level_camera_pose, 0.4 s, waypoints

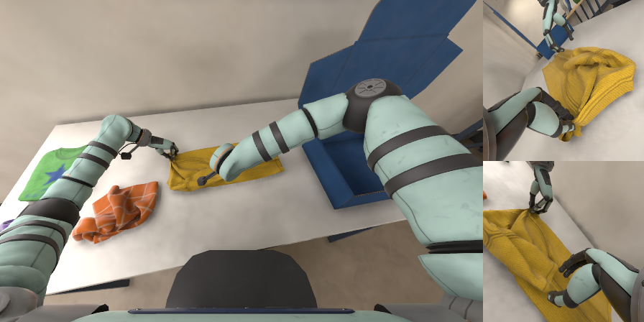R -69 494 307, 0 100 0, -30 0 95, 36, tips 12 15 104, 18 64 105, 3 64 105. L -282 536 396, 7 100 1, -97 7 -21, 0, tips 12 -29 105, 18 -40 105, 3 -41 104. Base. Head 0 48. Camera 564, 0 82 57, 100 0 0
R483623327500600500470500595036t500500500i500500500m500500500 L429634349507600501403507479000t500500500i500500500m500500500 B500500500 E500500

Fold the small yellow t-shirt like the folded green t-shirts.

R482635327500600500474500597036 L430634349t506462479i495524485m502510494
